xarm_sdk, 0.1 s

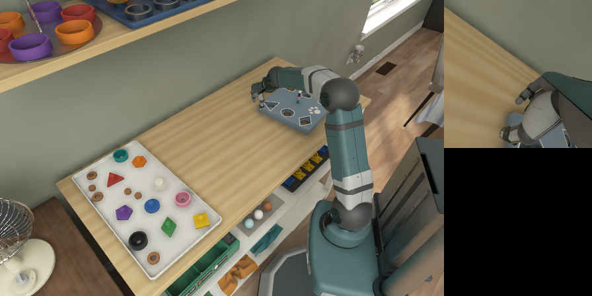R 411 -526 77, -3 -3 -100, 58 -81 1, 31, tips 15 15 124, 15 79 125, 6 43 74. Base. Camera 315 545 898, 17 -67 -72, -97 -22 -2
arm.set_servo_cartesian([410.9, -525.6, 76.8, 179.4, 2.2, 35.5])
arm.set_gripper_position(272)
arm.move_thumb(14.8, 15.0, 124.4)
arm.move_index(15.3, 78.5, 125.5)
arm.move_middle(6.1, 43.0, 73.9)
base.move(0.0, 0.0, 0.0)

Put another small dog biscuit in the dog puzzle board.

arm.set_servo_cartesian([443.5, -477.1, 77.2, 179.8, 2.6, 41.0])
arm.set_gripper_position(277)
arm.move_thumb(14.9, 14.7, 124.4)
arm.move_index(15.4, 78.7, 125.4)
arm.move_middle(6.1, 43.0, 73.5)
base.move(0.3, 0.0, 0.0)
